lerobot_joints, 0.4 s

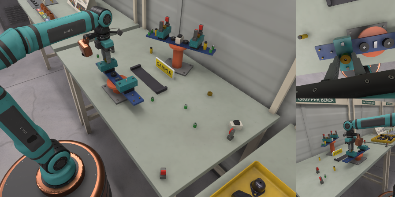R joints -25 -15 109 0 85 -166, 462 189 154, 0 0 -100, 20 -98 0, 31. Base. Camera 221 -806 787, 32 67 -67, 90 -44 0
{"j1.pos": -25.3, "j2.pos": -14.9, "j3.pos": 109.4, "j4.pos": 0.0, "j5.pos": 85.3, "j6.pos": -166.0, "grip.pos": 28, "forward.pos": 0.0, "left.pos": 0.0, "turn_left.pos": 0.0}

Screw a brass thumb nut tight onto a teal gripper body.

{"j1.pos": -25.3, "j2.pos": -14.9, "j3.pos": 109.4, "j4.pos": 0.0, "j5.pos": 85.4, "j6.pos": -154.6, "grip.pos": 0, "forward.pos": 0.0, "left.pos": 0.0, "turn_left.pos": 0.0}
